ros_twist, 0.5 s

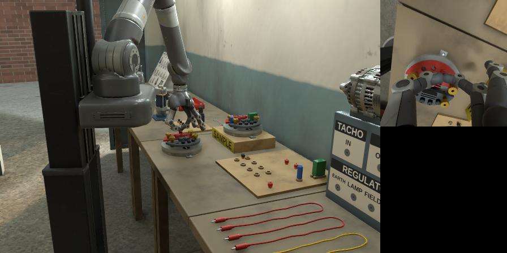R 249 426 872, 0 0 -100, 81 59 0, 0, tips 0 -12 158, 30 102 173, 0 7 160, -30 102 173. Base. Camera 256 -1108 1353, 2 96 -29, 100 -3 -1

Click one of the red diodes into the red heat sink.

twist: {linear: {x: -0.001, y: -0.001, z: -0.025}, angular: {x: 0.00, y: 0.00, z: 0.00}}
gripper: {position: 0.000}
thumb: {thumb_x: 0.000, thumb_y: 0.004, thumb_z: -0.002}
index: {index_x: 0.000, index_y: -0.011, index_z: 0.005}
middle: {middle_x: 0.000, middle_y: -0.009, middle_z: -0.005}
ring: {ring_x: 0.000, ring_y: -0.011, ring_z: 0.005}
cmd_vel: {linear: {x: 0.000, y: 0.000}, angular: {z: 0.000}}
